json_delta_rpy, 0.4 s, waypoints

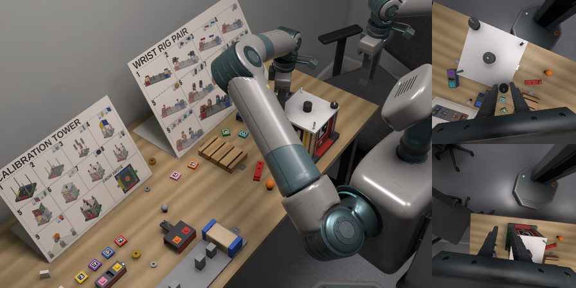R 382 -340 257, 0 0 -100, -11 99 0, 34. L 543 -130 161, -1 0 -100, -62 78 0, 34. Base. Camera -248 848 1275, 53 -46 -71, -68 -73 -3

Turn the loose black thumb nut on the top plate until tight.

{"right": {"position": {"x": 0.0, "y": -0.1, "z": 0.0}}, "left": {"position": {"x": 0.3, "y": 0.1, "z": 0.7}, "rotation": {"roll": -0.2, "pitch": -0.1, "yaw": -10.6}, "grip": 0.10}, "base": {"forward": -0.2, "left": 0.1, "turn_left": 0.0}}
